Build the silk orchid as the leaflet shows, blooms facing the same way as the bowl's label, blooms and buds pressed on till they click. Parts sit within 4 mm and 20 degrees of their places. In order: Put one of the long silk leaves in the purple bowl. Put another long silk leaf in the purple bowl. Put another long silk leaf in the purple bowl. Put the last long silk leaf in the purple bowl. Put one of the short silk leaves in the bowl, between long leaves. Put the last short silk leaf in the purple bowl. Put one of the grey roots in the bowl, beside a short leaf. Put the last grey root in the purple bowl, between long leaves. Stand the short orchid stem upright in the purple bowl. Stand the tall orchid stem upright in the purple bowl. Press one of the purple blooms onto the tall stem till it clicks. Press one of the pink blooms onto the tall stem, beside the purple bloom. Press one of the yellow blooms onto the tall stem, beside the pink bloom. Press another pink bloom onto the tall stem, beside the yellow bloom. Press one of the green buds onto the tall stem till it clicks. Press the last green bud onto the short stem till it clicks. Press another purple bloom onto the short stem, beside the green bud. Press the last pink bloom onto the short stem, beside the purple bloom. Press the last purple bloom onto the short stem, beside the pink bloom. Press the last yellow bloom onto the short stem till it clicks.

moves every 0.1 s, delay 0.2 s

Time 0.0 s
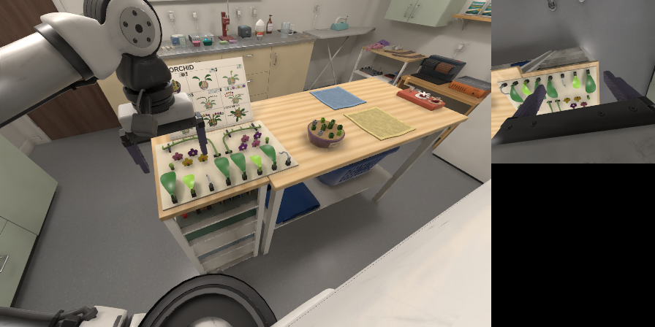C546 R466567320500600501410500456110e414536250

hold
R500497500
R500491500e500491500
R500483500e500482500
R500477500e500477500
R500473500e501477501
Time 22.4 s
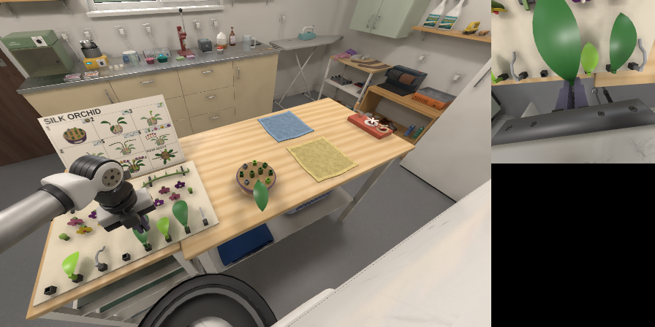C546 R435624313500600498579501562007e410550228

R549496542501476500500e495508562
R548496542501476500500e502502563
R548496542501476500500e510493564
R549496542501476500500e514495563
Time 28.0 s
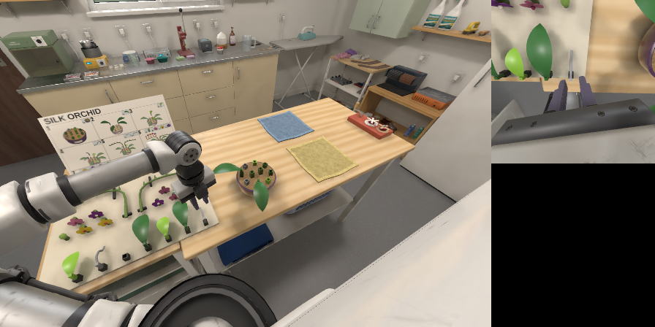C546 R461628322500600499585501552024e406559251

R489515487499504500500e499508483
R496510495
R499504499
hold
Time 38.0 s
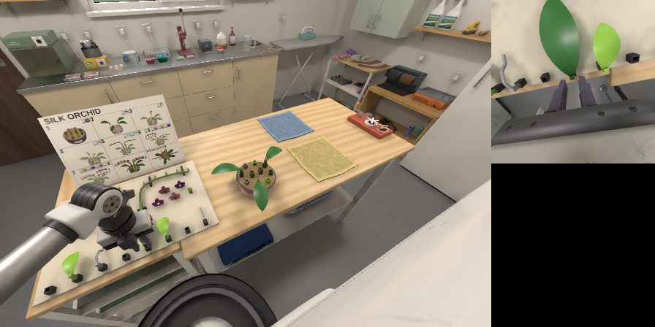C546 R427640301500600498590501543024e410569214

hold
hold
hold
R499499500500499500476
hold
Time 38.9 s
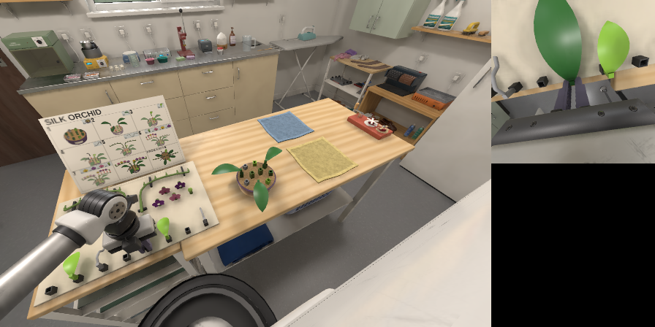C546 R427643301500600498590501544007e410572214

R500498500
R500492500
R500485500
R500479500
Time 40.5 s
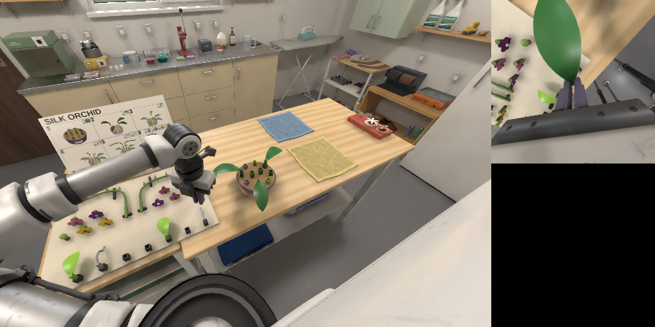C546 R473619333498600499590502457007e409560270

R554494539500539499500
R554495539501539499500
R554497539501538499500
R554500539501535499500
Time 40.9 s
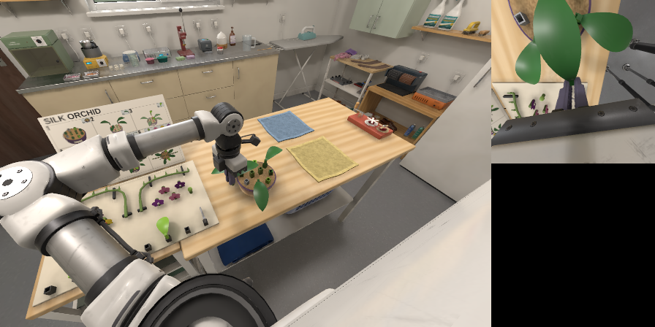C546 R497617349498600500551501414007e423560298

R553503538501529499500
R549509535501520499500
R539514528501511500500
R523517517501504500500
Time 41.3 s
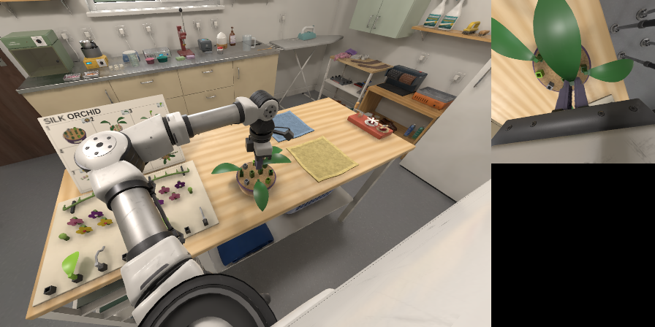C546 R520618365499600500510500401007e443563318

R508515508
R501508503
hold
R499501500500500500500
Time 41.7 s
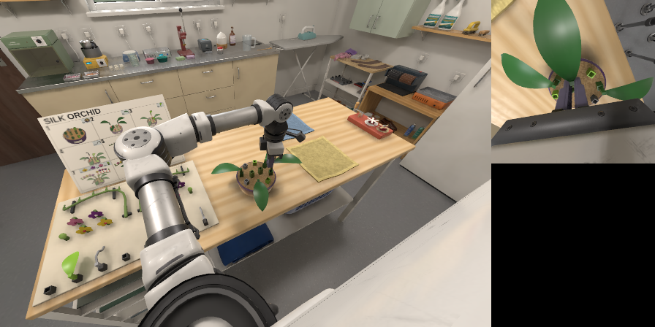C546 R527624370499600501507501400007e449565323

hold
hold
hold
hold
R500502500
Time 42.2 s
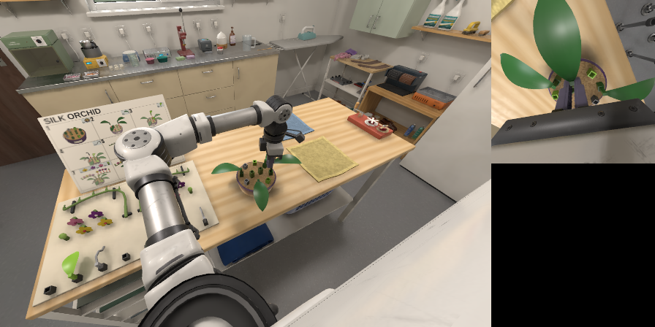C546 R526624370499600501506501400007e449566323

R500504500500501499500
R501505500
R500505500500500499500
R500505500
R500505500
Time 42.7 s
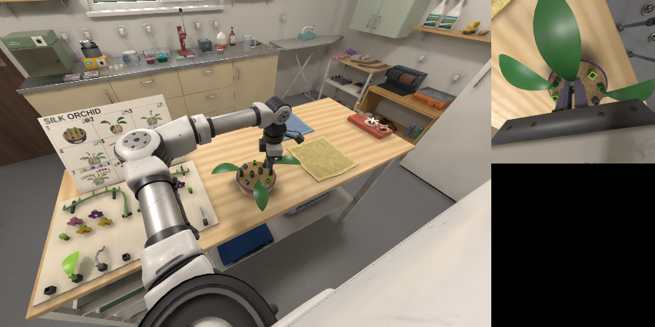C546 R526625370500600501506501400007e448567322

R500506500
R500506500
R500505500
R500505500
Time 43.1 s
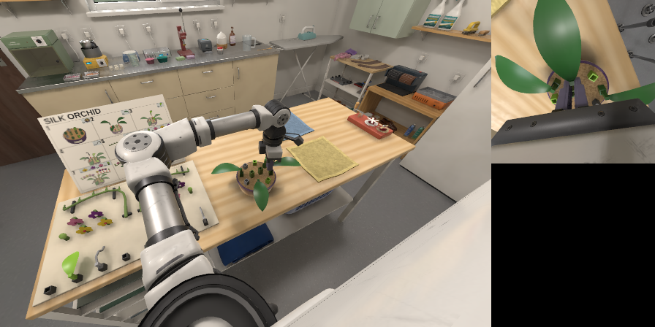C546 R526628370500600501506501400007e448568323

R500505500
R500505500
R500504501
R500503501
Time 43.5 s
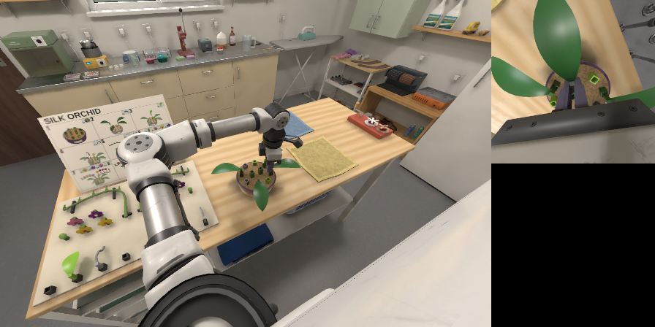C546 R526630370500600501506501400007e448569323

hold
hold
R500500500
hold
hold
hold
R500500500500500500517
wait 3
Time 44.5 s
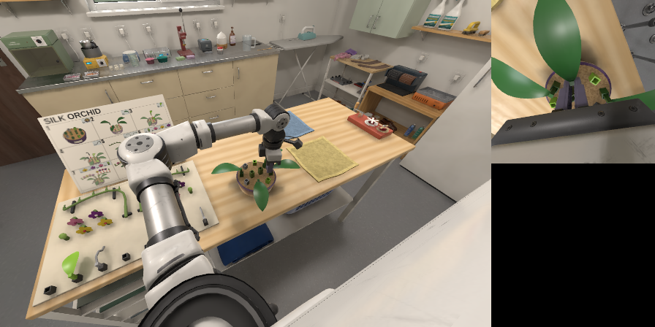C546 R526631370500600501506501400007e448569323

hold
hold
R500499500
R500490500
R498481499
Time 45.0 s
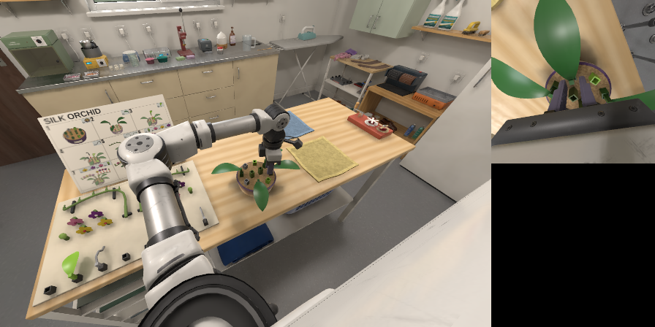C546 R526631370500600501506501400024e448569323

R490478493500499500500
R480480485500496500500
R466487475500487500500
R454494466500477501500
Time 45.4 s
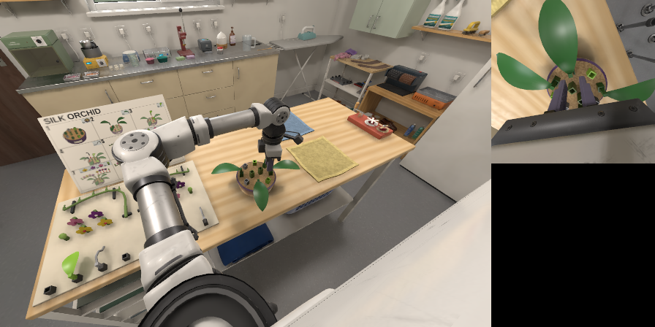C546 R523623368500600501507501400024e444565319

R448499461500467501500
R446503460499459500500
R446506460499456500500e459497445
R447507460499456501500e464499443
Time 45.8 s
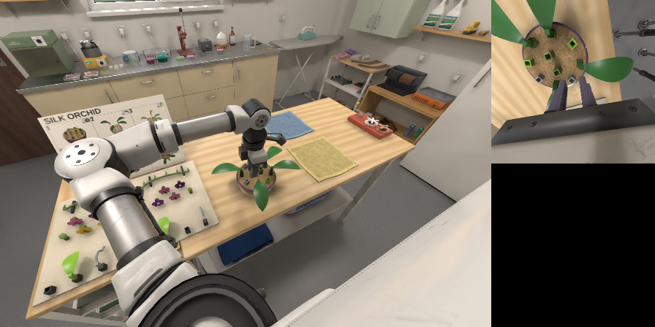C546 R504621353499600502544502410024e425561301

R447508460498456501500
R447508460498455500500
R448508460499455500500
R448508461499456501500
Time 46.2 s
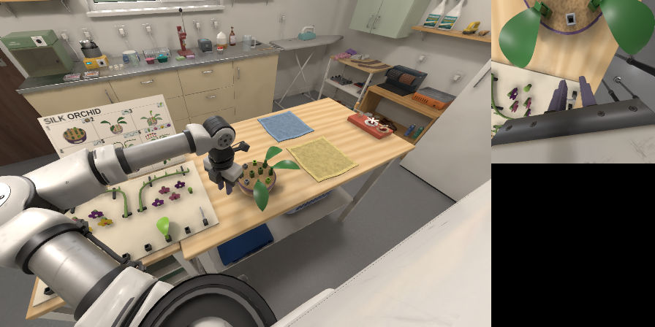C546 R477624334499600500593501464024e410561274

R448508461499457501500
R448508462499461500500
R451509464499471500500e502505434
R457510468499481500500e506508446
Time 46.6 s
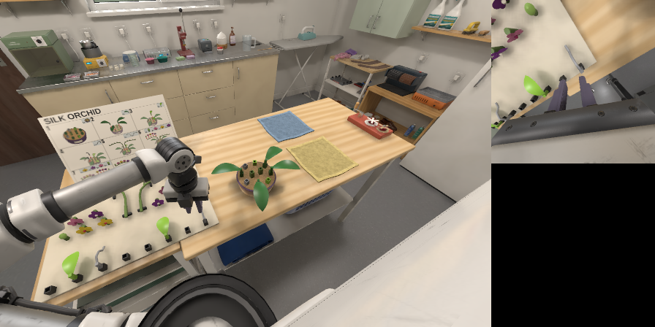C546 R454628318499600499596501527024e406560242

R472513478499491501500
R486514489
R495510497
R498503500500500500500
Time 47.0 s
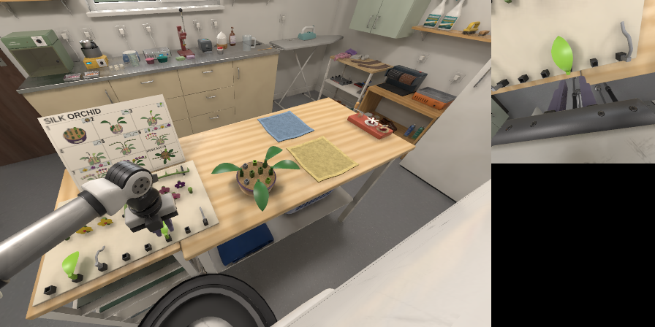C545 R441632308499600498590501544024e407563226

hold
R500500500
R500502500
R500508501
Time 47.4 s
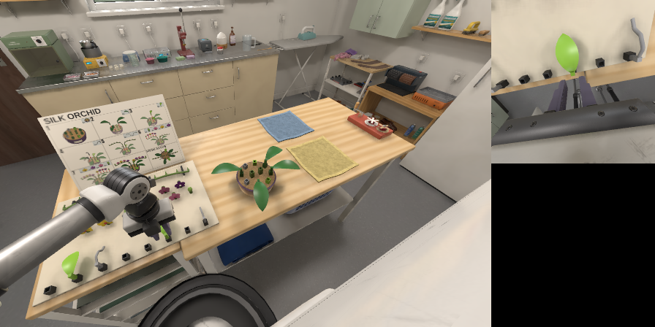C546 R440634308499600498590502544024e407563226

R501515501500500499500
R501519501
R500519500
R500512500
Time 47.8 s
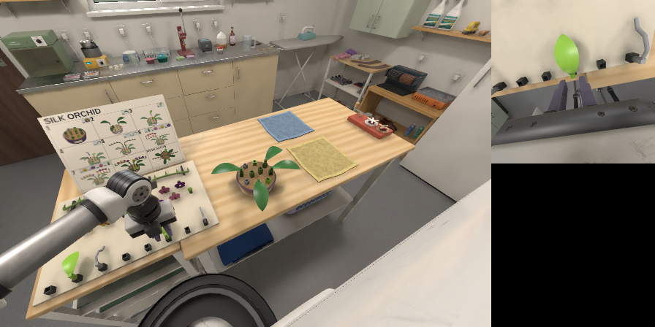C546 R441638308500600498590501544024e407566226

hold
hold
hold
R500500500500500500476
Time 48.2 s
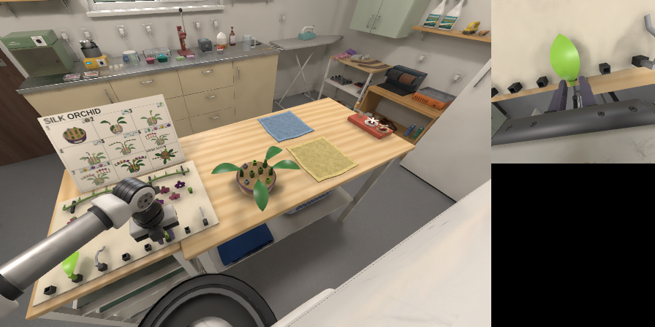C546 R441643308500600498590501544024e406568227

hold
hold
hold
hold
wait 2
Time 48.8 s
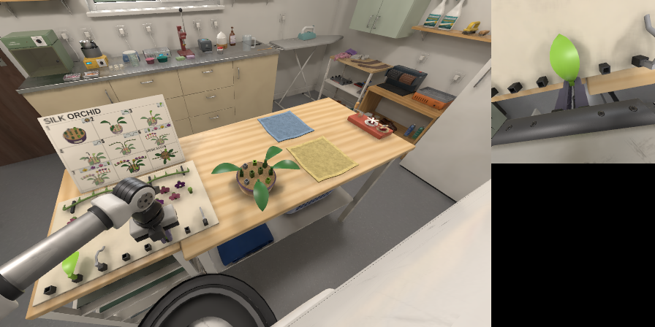C546 R441643308500600498590501544007e406568227

hold
R500496500
R500490500
R500484500
R500479500
R506476504500501500500
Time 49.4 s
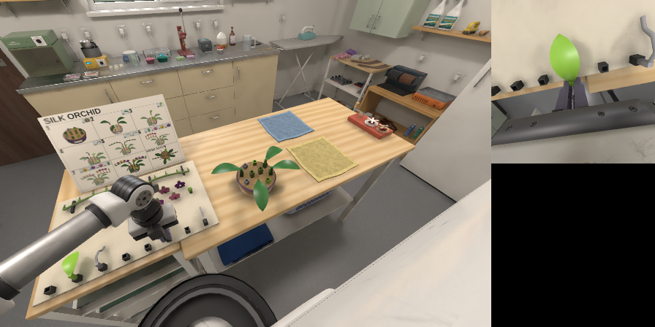C546 R441637308500600498590501544007e407565226

R517476511500504500500
R530479520500514500500
R541484527500529500500
R545487530500540500500
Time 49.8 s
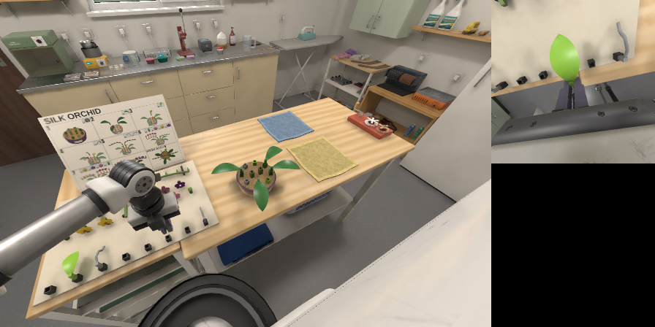C546 R448628313500600498594501535007e406560234

R543488529500546499500
R541489527501548499500
R540490526501549499500e507506553
R540490526500549499500e510506553
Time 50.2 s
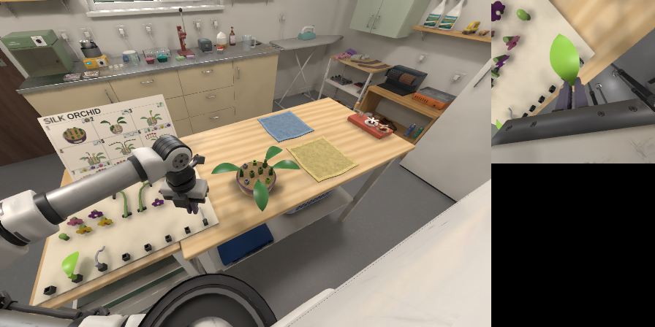C546 R469622326498600499592501461007e407559259

R540490527500548499500e514503552
R540489527501548500500e518503551
R540489526501549500500e521503549
R540490526500549499500
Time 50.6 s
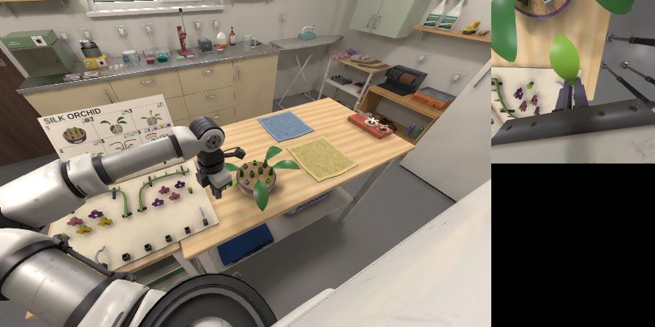C546 R485618336498600500551501414007e413561282

R540491527500549499500
R540495527501549499500
R542499527501548499500
R544505528500543499500
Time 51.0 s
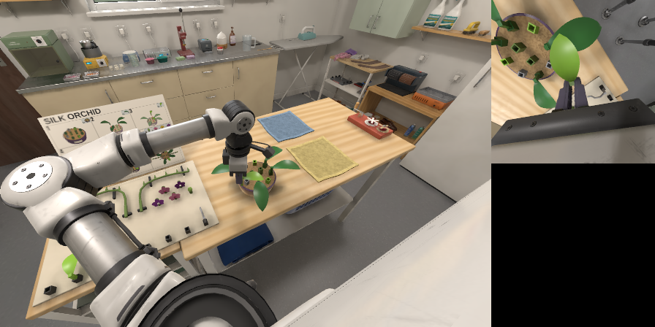C546 R502615348499600501480500402007e425563301

R546512530500533500500
R538518525501521500500
R522520515
R508516506501502499500
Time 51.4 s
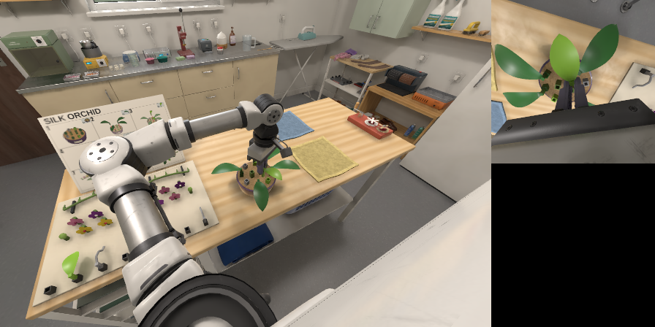C546 R521620359499600500435500424007e441566317

hold
hold
R500500500
hold
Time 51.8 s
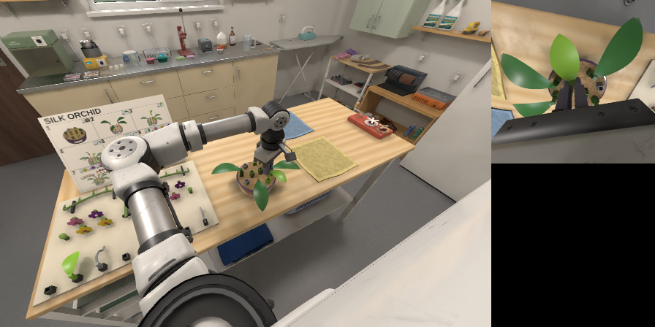C546 R523624361500600501434501425007e442569319

R500501500
R501503500
R501505500
R500506500
R500506500
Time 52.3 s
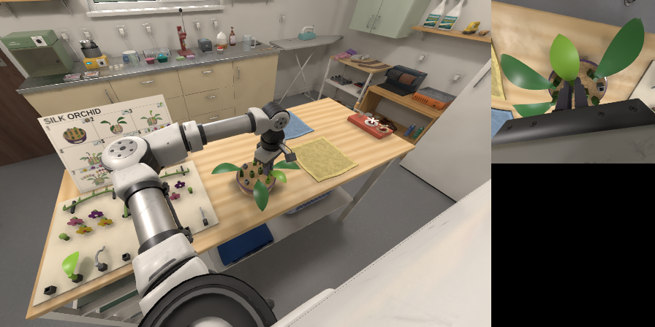C546 R524625361500600501434501425007e443569319

R500505500
R500505500
R500505500
R500505500
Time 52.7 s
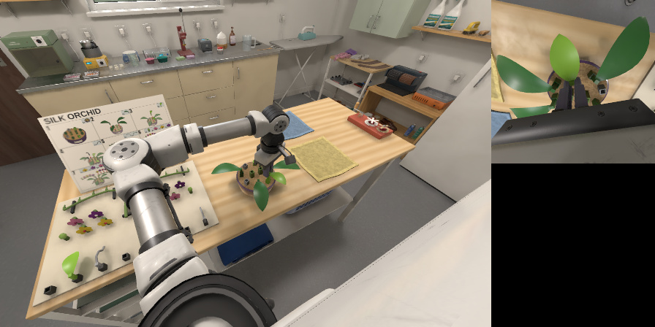C546 R523628361500600501434501425007e443570319

R500505500
R500505500
R500506500
R500506500
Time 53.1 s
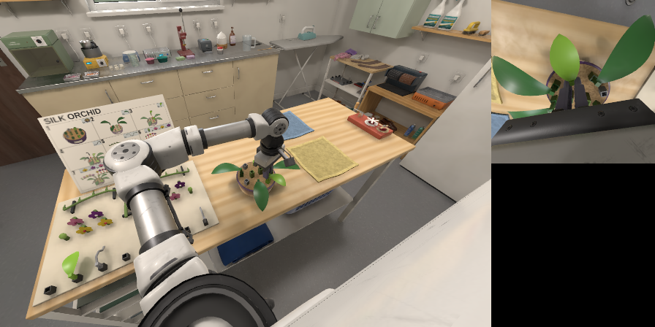C546 R523629361500600501434501425007e442571319

R500504500
hold
hold
R500501500500500500517
hold
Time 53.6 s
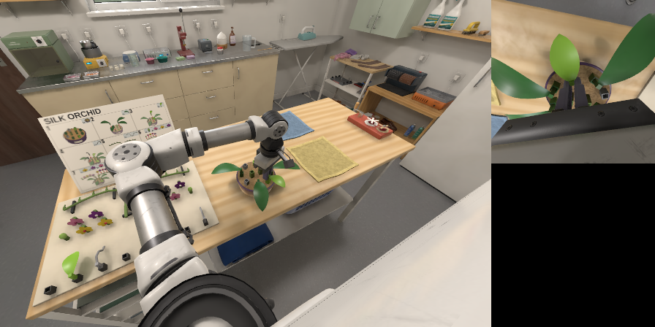C546 R523631361500600501434501425007e442572319

hold
hold
hold
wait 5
R500497500
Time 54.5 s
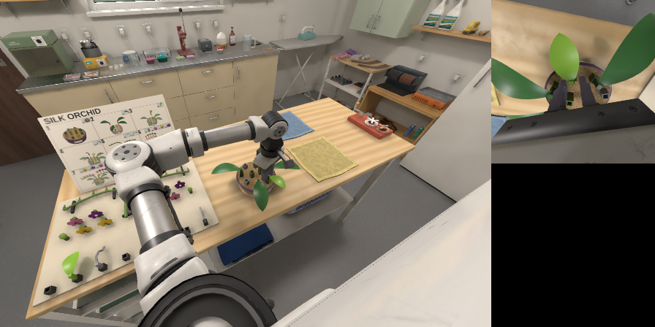C546 R523631361500600501434501425024e442572319

R500488500
R498480499
R489477494500499501500
R477478487500497500500
R462486477500492500500
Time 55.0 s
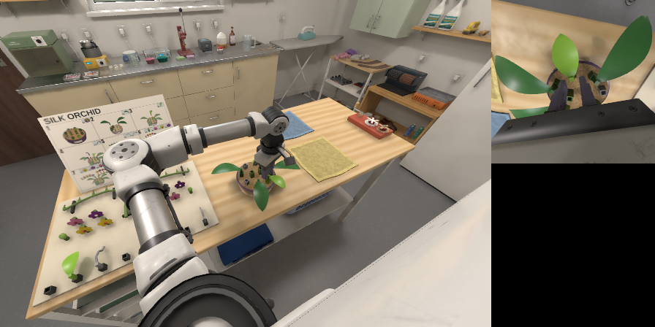C546 R522624360499600502434501425024e441568318

R450493470500485500500e458499459
R445499468500476500500e456502451
R444502467499469500500e459501446
R444504467499464500500e464499442
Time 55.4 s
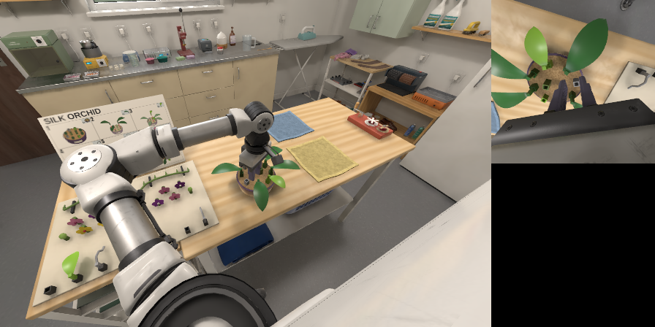C546 R505620350499600502447502415024e424567301

R445504467499460500500e468499438
R445505467499459501500e472500435
R444505467499460501500e479501434
R444505467499460501500e484501431
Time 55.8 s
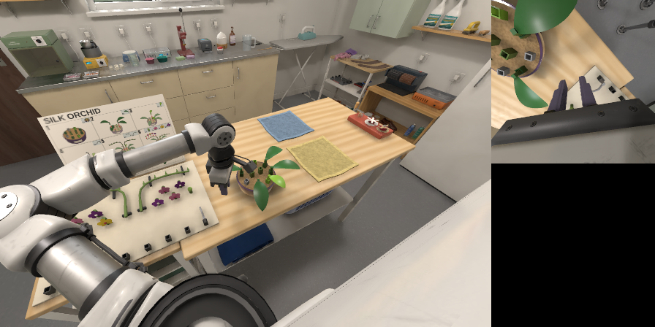C546 R478621334499600501507501400024e410567275

R445504467500460500500e491501430
R445504467500460500500e497501431
R445504467499460501500e502502436
R445505468499460501500e507500440
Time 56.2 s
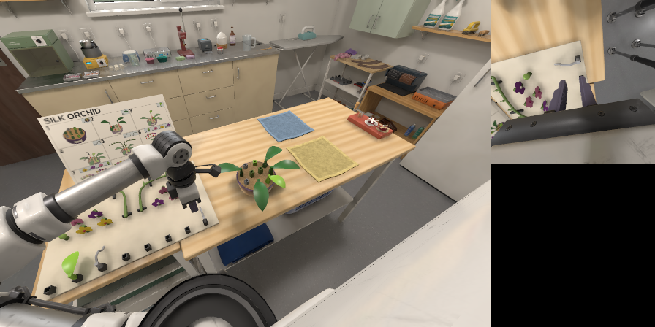C546 R456623322499600501557501418024e404567244

R445505468499460500500e511500444
R445504468500461500500e514500447
R445504468500461501500e515502453
R445504468499461501500
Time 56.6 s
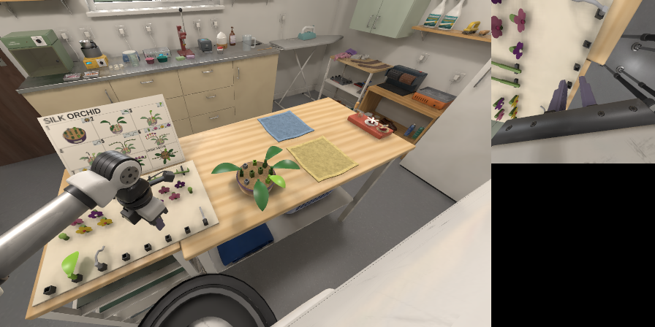C546 R429625306499600499596501471024e409568219

R445505468499462500500
R444504468500467500500
R445504468500474501500
R449506471500483501500
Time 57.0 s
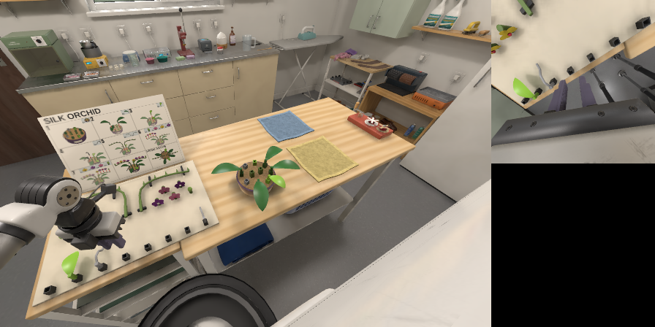C546 R407627294500600498598500521024e415569203

R457508475500490501500
R472511484
R486512492499499501500
R495508498
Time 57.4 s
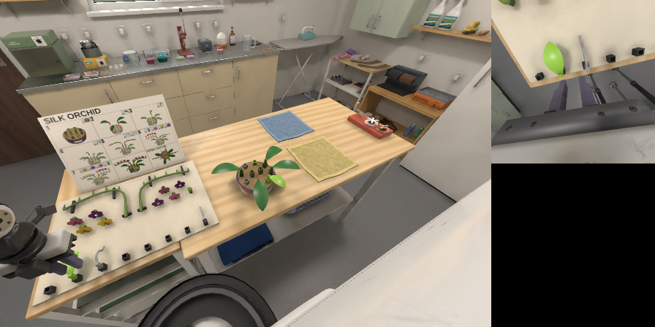C546 R386631282500600498590501544024e418571198

hold
hold
R501501500
R500508499
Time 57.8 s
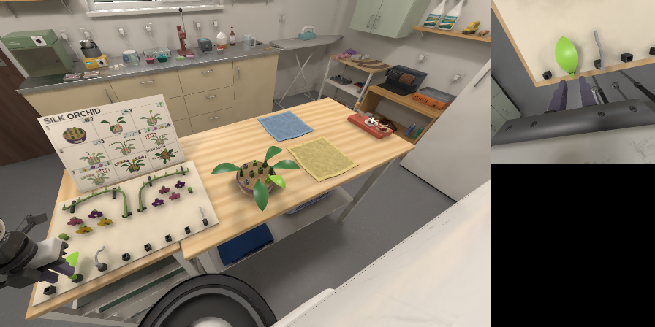C546 R385633281499600498590501544024e418571198

R499515498
R499521498
R500523499e499516499
R501515500e500512500
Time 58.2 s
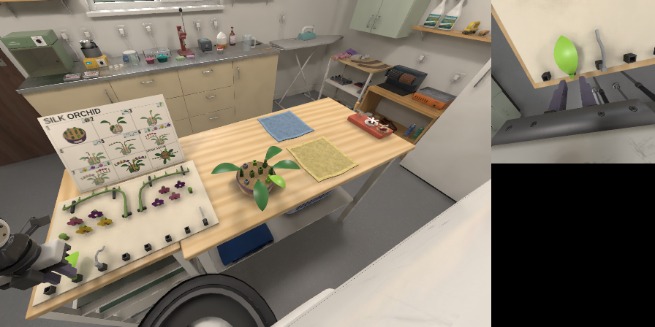C546 R385639280499600498590502544024e418574197

Re500504500
R500500500
hold
R500500500500500500476
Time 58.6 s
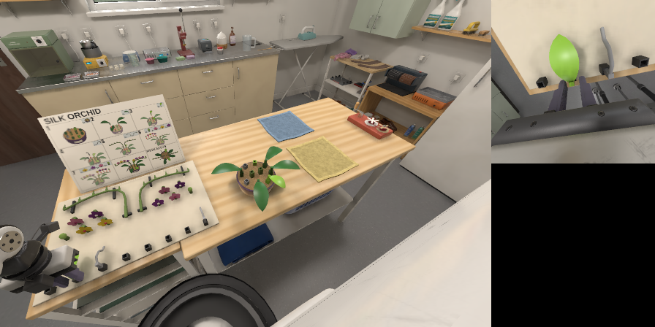C546 R385643280499600498590502544024e418577197

hold
hold
hold
hold
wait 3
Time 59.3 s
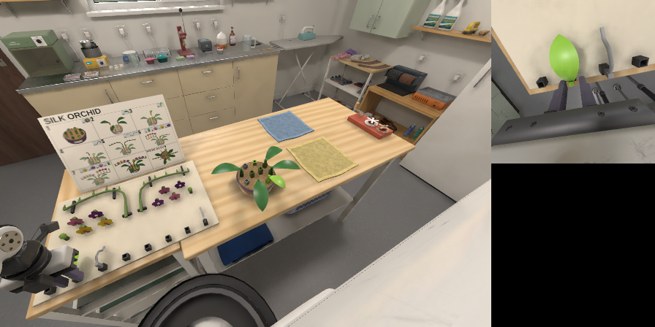C546 R385643280499600498590502544020e418577197

hold
hold
R500499500
R500494500
R500487500
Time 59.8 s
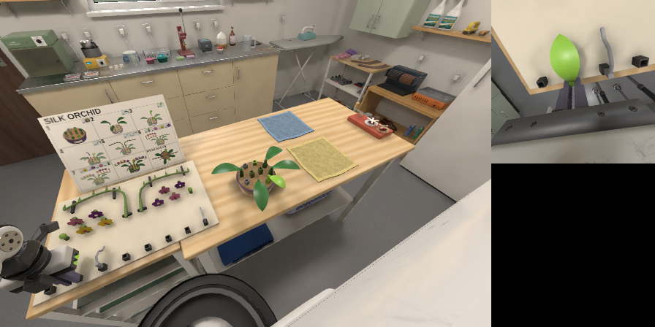C546 R385642280499600498590502544007e418577197

R500480500
R501476501
R510474508
R521474517
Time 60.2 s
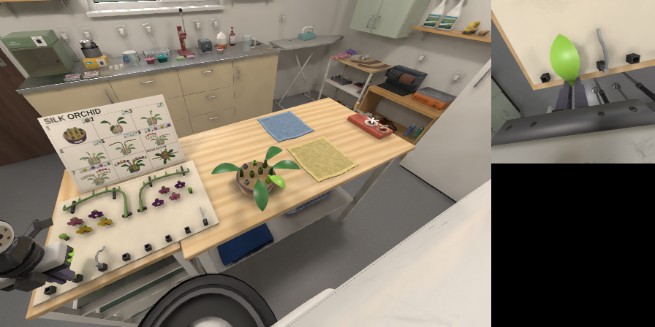C546 R385633281499600498590502544007e418573197

R535479528500502499500
R545484536500503499500
R550489540500503500500
R552491541500504500500
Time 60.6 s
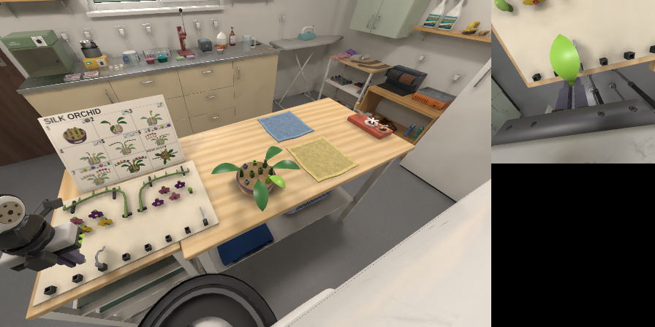C546 R402625294499600498591501541007e415568203

R552492541501505499500
R551492541501506499500e485496544
R551492541501506500500e487495550
R551493541501506500500e489495553
